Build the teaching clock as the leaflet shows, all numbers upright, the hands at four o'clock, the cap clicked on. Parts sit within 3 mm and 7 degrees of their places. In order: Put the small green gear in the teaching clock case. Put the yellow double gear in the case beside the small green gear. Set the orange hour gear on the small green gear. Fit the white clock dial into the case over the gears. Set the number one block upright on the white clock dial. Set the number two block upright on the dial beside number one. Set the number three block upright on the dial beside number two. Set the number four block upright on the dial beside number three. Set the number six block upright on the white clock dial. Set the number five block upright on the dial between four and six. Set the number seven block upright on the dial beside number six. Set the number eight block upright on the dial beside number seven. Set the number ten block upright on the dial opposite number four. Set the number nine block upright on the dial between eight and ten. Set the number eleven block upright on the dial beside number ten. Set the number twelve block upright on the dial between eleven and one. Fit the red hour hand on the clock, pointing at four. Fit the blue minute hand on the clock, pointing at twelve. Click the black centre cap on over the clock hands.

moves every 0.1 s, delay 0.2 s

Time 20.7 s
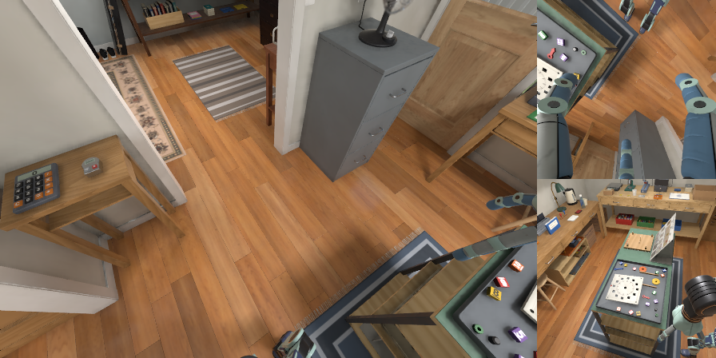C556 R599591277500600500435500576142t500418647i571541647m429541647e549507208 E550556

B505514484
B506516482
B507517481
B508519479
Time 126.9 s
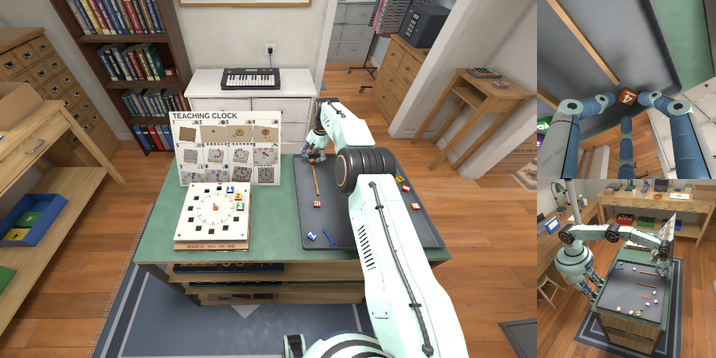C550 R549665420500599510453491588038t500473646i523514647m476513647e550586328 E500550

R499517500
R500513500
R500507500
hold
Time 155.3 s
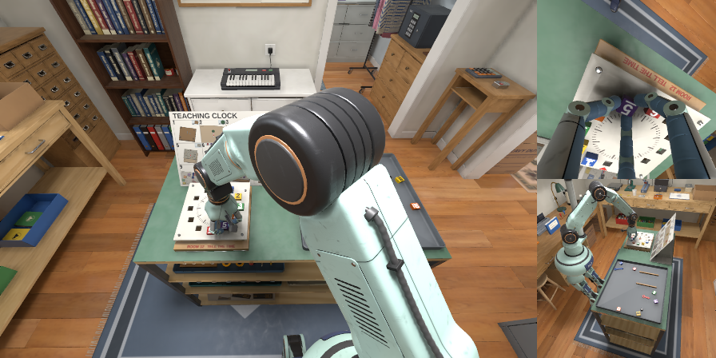C550 R463660332495600495400495498024t500483646i519510646m482510647e510537290 E500550

hold
Rt500503498
hold
Rt500502499i493499497m507498497
Rt500500501i499500500m501500500
Rt500498500i502501500m498501500
Rt500496500i503502500m496502500
Rt500493500i504503500m496503500
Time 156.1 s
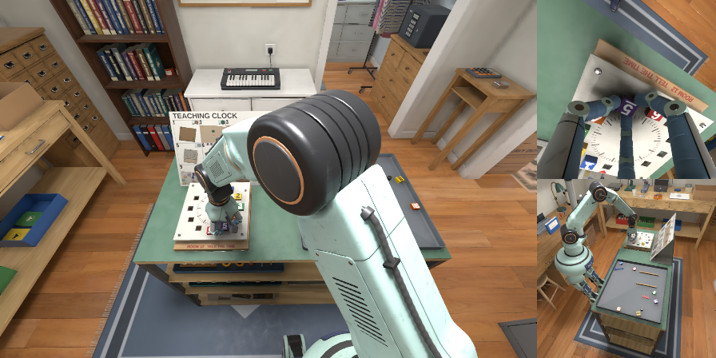C550 R463661332495600496400495498026t500482646i520511646m481511647e510538290 E500550

Rt500494501i504503500m495503500
Rt500494501i501501500m496503500
Rt500495501m497502500
R500496500t500493501m499501500
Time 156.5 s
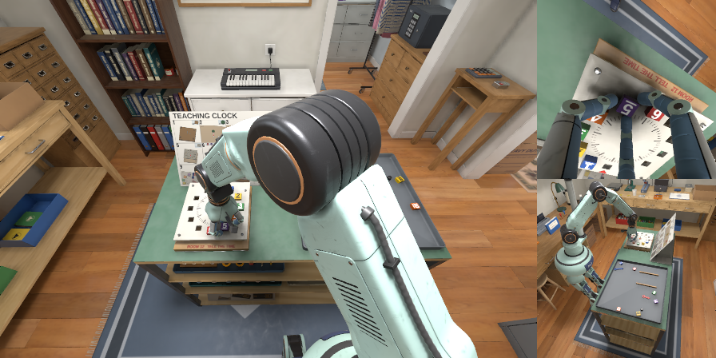C550 R463661332495600496400495498036t500477646i524513646m477513646e510538290 E500550

R500487500
R512482499500501500500t500498500i500501500m501500500
R533483498501502499500t500502500
R550488498501503499500m501499500
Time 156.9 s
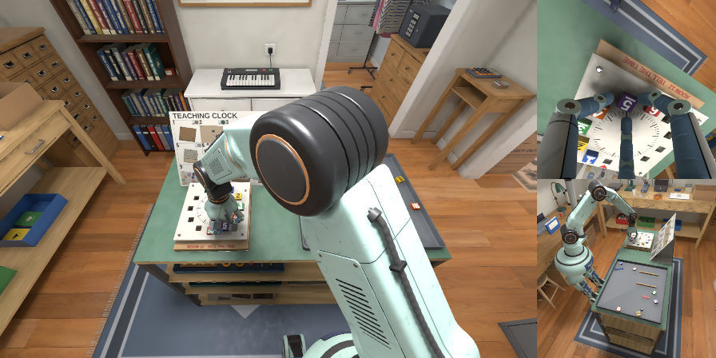C550 R464658332495600496400495498041t500470647i523513646m475514646e511537289 E500550

R560494497500504499500
R563499497500504498500
R565501497501504498500
R564501497501504498500
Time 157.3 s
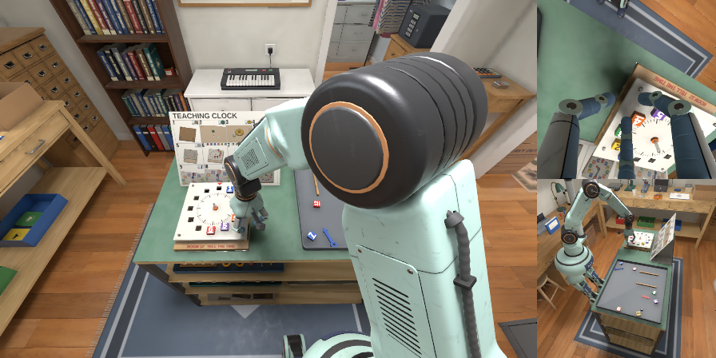C550 R486653331496600497400496503039t500472647i523514646m476514646e522528285 E500550

R565500496501505497500
R564501497501504497500
R564502497501504498500
R555510497501504498500
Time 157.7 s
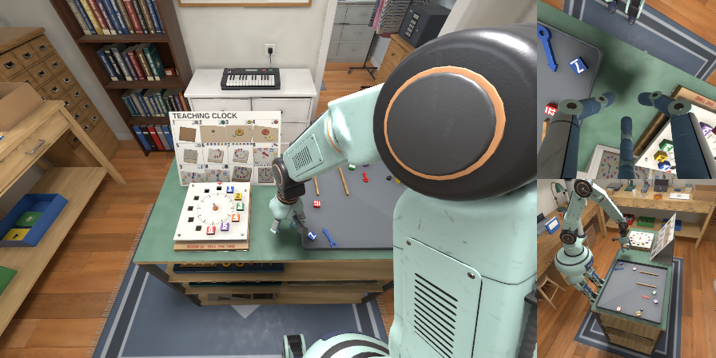C550 R515654330498600499401498510039t500473647i523514646m476514646e536522282 E500550

R541523498
R523527500500501498500
R509522500
R502513500
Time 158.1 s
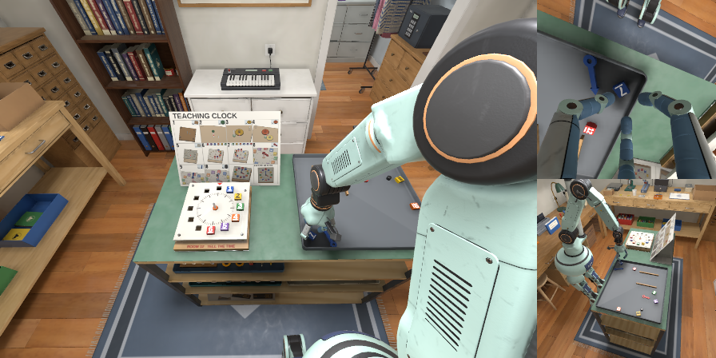C550 R534658329499600500401499514039t500473647i523514646m476513646e544521284 E500550

hold
hold
hold
hold
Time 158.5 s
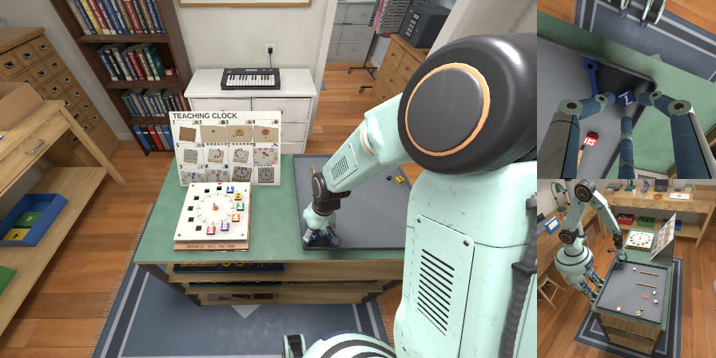C550 R537665329500600500401500515039t500473647i523514646m476513646e545525289 E500550

R500508500
R500514500500499500500
R500515500
R499512500
R500507500
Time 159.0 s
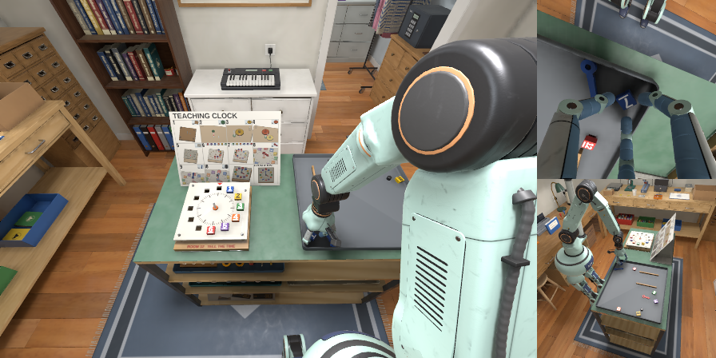C550 R537668329500600500401500514039t500473647i523514646m476513646e544527291 E500550

R500502500
hold
Rt500505500i496498500m504498500
R500500500
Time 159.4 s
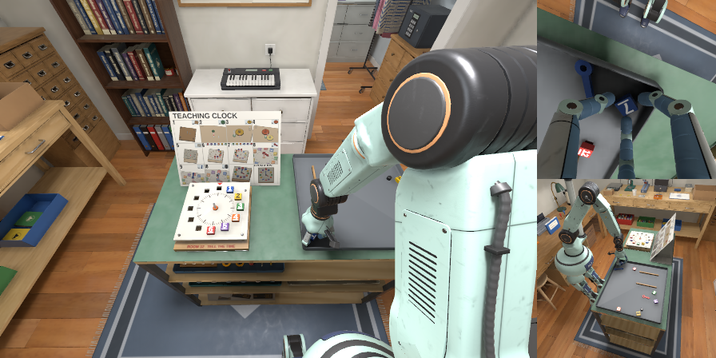C550 R537671329500600500401500514039t500473647i523514646m476513646e544529294 E500550

Rt500505500i496498500
Rt500505500i496497500m504498500
Rt500501500i496497500m499500500
Rm499500500
